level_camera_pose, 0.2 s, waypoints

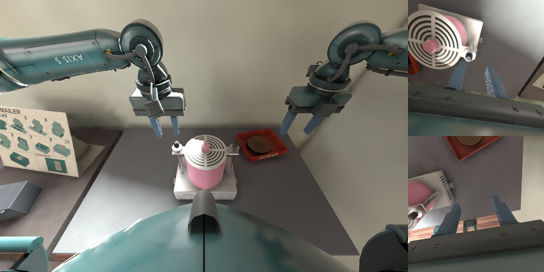R 264 268 285, 1 100 0, 100 -1 -1, 59. L -101 266 272, 0 100 0, -100 0 0, 37. Base. Head 0 46. Camera 558, 0 72 70, 100 0 0
R566567321501600500600499499059 L475566318500600500400500500037 B500500500 E500500

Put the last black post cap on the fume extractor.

L463565320500600500400500500060
